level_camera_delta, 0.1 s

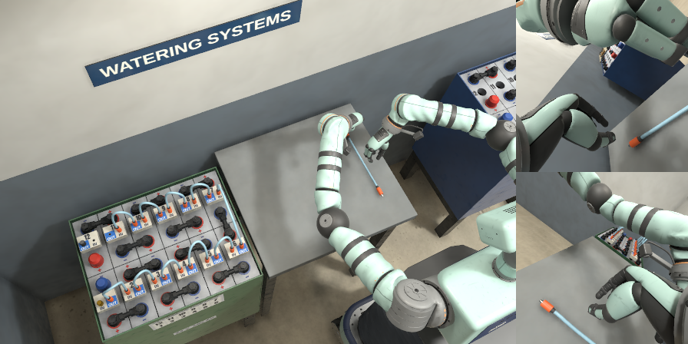R 404 1420 752, 9 97 -21, -92 1 -39, 5, tips 13 26 105, 13 52 106, 5 37 62. L 340 1426 874, 4 96 29, -78 21 -59, 5, tips 13 -27 104, 13 -52 106, 5 -36 62. Base. Camera 2394, 2 90 44, 100 -2 0

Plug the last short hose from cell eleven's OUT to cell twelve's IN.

R509531488483501492499t500500500i500500500m500500499 L508528503507510514501t500500500i500500499m500500500 B500500500
